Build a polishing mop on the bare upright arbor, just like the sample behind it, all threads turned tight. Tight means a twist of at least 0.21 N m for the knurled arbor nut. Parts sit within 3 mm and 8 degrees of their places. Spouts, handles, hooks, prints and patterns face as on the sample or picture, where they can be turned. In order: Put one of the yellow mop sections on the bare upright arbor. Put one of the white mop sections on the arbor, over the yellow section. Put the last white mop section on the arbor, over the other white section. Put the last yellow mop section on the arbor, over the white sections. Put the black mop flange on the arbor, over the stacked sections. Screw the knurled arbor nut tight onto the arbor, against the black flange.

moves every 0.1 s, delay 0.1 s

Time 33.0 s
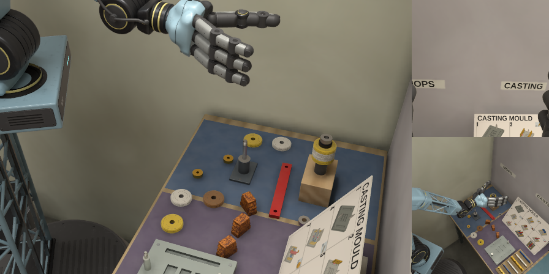C540 R524613459592506462462500407152t500408676i530590678m500590678r470590678e389523515

hold
Ri500503499r500503499
Ri500513494r500513494
Ri500521490r500521490
Ri500528482r500528482
Ri500521485r500521485
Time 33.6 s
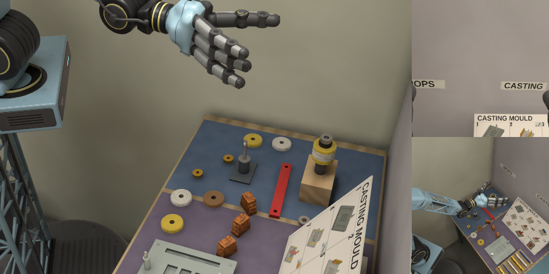C540 R524613459592506462462500407152t500408676i530611668m500590678r470611668e389523515

Ri500512490r500512490
hold
Ri500508494r500508494
Ri500507494r500507494
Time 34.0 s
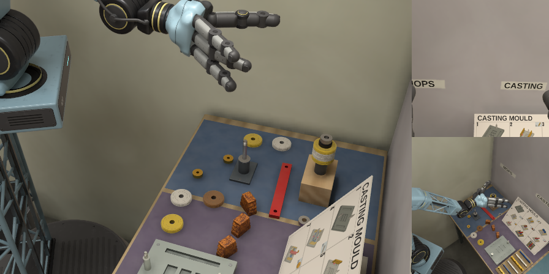C540 R524613459592506462462500407152t500407676i530618663m500590678r470618663e389523515

R500500500500500501500t500504500m500497500
R500501500501500502500t500507500m500493500
R500503500502500505500t500510500m500490500
R500504500504500508500t500511500m500489500
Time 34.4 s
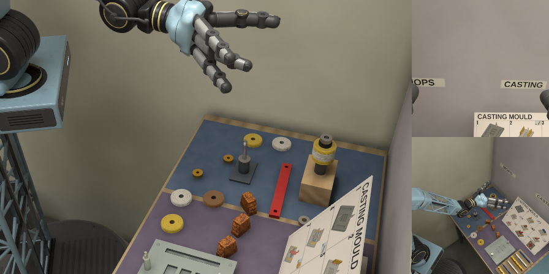C540 R524614459592510462462500407146t500414676i530625657m500583679r470625657e387523515

R501506500505500512500t500510499m500489499
R502507500507500515500t500508499m500489499
R502509500508500517500t500507499m500490499
R502509500508500518500t500506500m500490500
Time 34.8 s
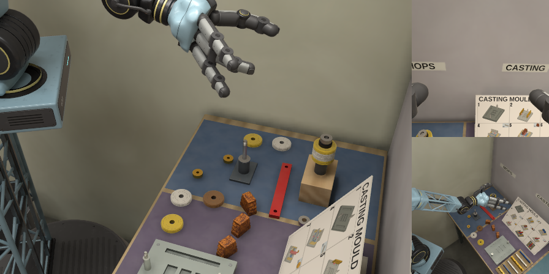C540 R525617459589527463462501408124t500424676i530625657m500571678r470625657e383523516

R501510500507500519500t500507500m500489500
R502510499507500519500t500507500m500488500
R503509499507499517500t500508500m500488500
R502508499507499515500t500509500m500488500
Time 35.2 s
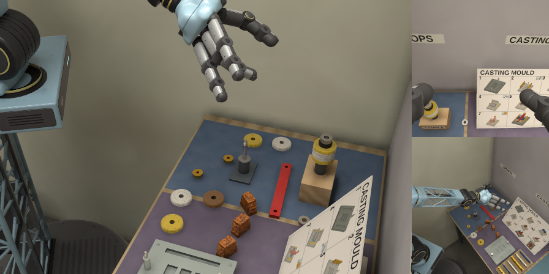C540 R525621459578554468462501408101t500432676i530625657m500556678r470625657e381523516

R501507500506500514500t500509500m500489500
R502508500506500514500t500509500m500495500
R502509498506500516500t500509500m500495500
R503510499507499518500t500509500
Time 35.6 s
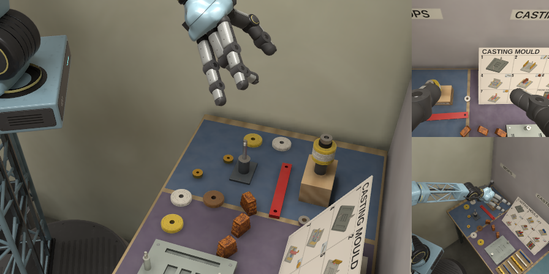C540 R526625459568568473462501408084t500440676i530625657m500547678r470625657e384523516

R503511499507500519500t500510500
R504510499507500518500t500509500e529504489
R504510499506500518500t500504499i500499501m500491499r500499501
R502510498506499517500t500500499i500500499m500500501r500500499
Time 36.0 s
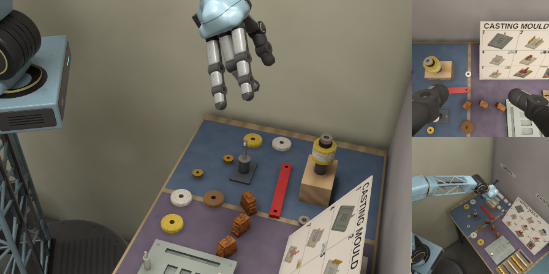C540 R526629459547586481461500408070t500450676i530625657m500544678r470625657e396524513

R503509499506499515500t500502500m500501500
R503507501504499510500i500501499r500501499
R501503501503500507500i500505496m500502500r500505496
Ri500505496r500505496
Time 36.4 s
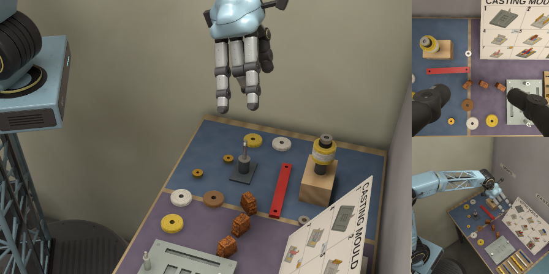C540 R527632459533594487462500407069t500452676i530622659m500544678r470622659e405526509

Rt500501500i500502498r500502498
hold
Ri500500499r500500499
hold
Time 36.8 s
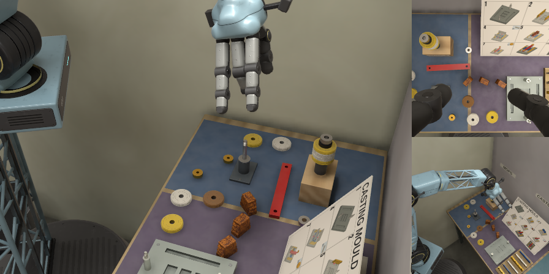C540 R527633458532594487462500407069t500452676i530622659m500545678r470622659e406526509

R500501501i500504496r500504496
R500503505500498500500i500503497r500503497
R501506511500496500500i500503497r500503497
R501512520500493500500i500503497r500503497
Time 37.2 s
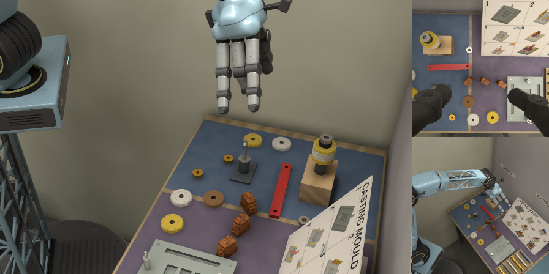C540 R527634460532594488464500407069t500452676i530620661m500545678r470620661e406526509

R501518530500490500500i500503497r500503497
R502523540499487500500i500503497r500503497
R503526546499485500500
R503528549500484500500i500503497r500503497
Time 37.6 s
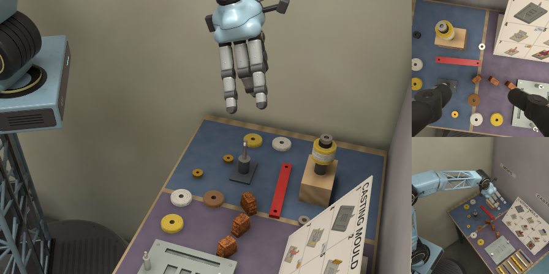C540 R528641473533594492478499402069t500452676i530619662m500545678r470619662e406526510

R503529550500484500500i500506494r500506494
R503530549500484500500
R503530550500484500500
R503529549501484500500
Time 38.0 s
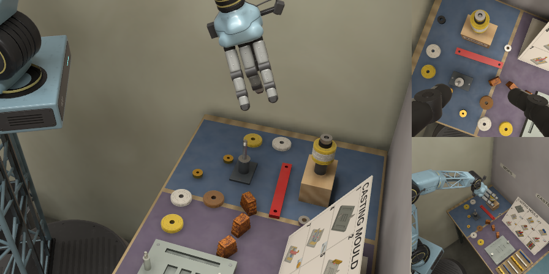C540 R530653493534594499500498400069t500452676i530618662m500545678r470618662e409527512

R503528549501484500500
R503529549500484499500
R503532548500484499500
R502535546500484500500
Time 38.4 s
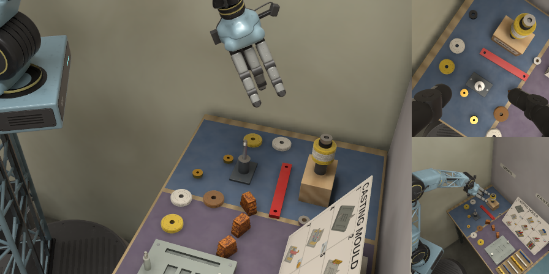C540 R531665513534594506523498403069t500452676i530619662m500545678r470619662e416529512

R503538542501485500500
R503542538501487500500
R502546534501488499500
R501549528500490499500
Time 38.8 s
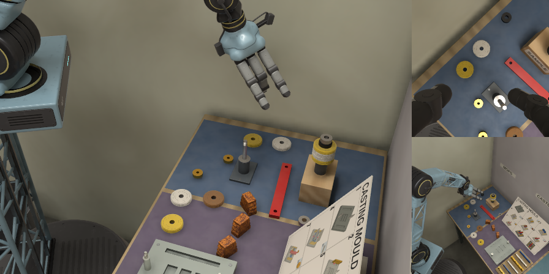C540 R532681529532594513541498409069t500452676i530619662m500545678r470619662e428533512

R501552523500491499500
R501554518500493500500
R500556512501495500500
R500557507501497500500
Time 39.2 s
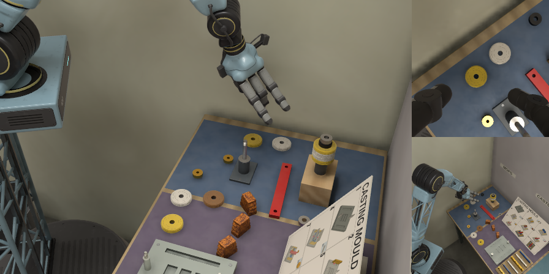C540 R533702539530594516552498415069t500452676i530619662m500545678r470619662e444542512

R500554503500497499500
R500547500
R499538500
R499526499500500500500
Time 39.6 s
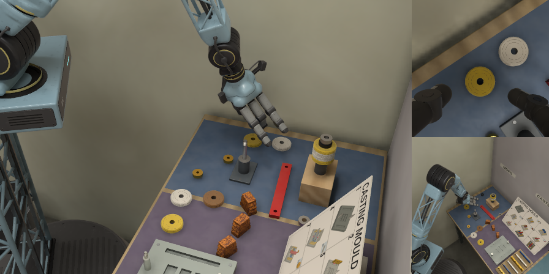C540 R533723540530594517555498417069t500452676i530619662m500545678r470619662e460555509

R500515500
R500505500
hold
hold
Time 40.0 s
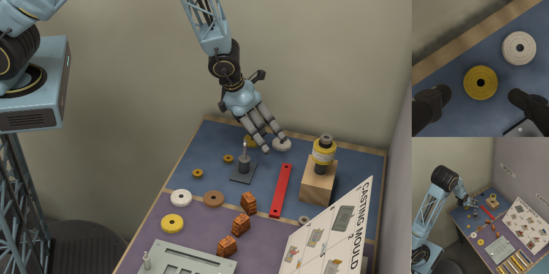C540 R533728540530594517555498417069t500452676i530619662m500545678r470619662e466560509

R500500500
hold
R501502500
R502505500
R504512501
R506518502
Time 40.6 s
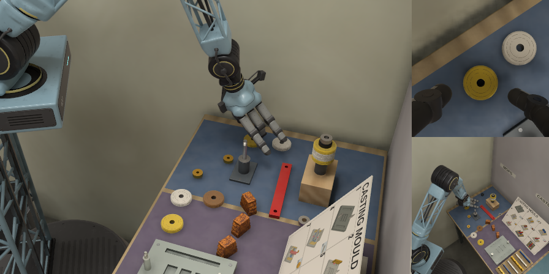C540 R533729540530594517555498417069t500452676i530619662m500545678r470619662e466561509

R507521503
R506520502
R503515501
R501511500
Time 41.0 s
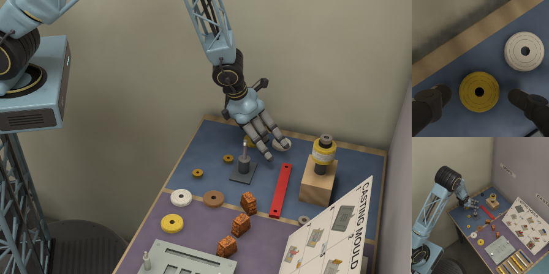C540 R536737541530594517555498417069t500452676i530619662m500545678r470619662e472567509

hold
R500502500
hold
hold
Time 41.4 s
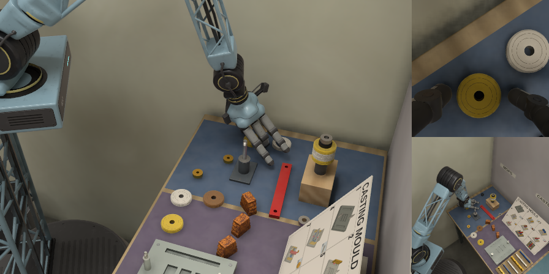C540 R536740541530594517555498417069t500452676i530619662m500545678r470619662e474569509

hold
R500501500
R500503500
hold
hold
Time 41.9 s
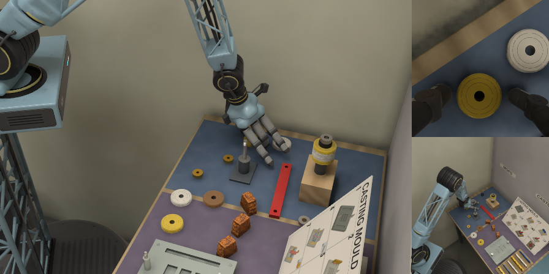C540 R536740541530594517555498417069t500453676i530619662m500545678r470619662e475570509

hold
R500502500
R500503500
R500504500
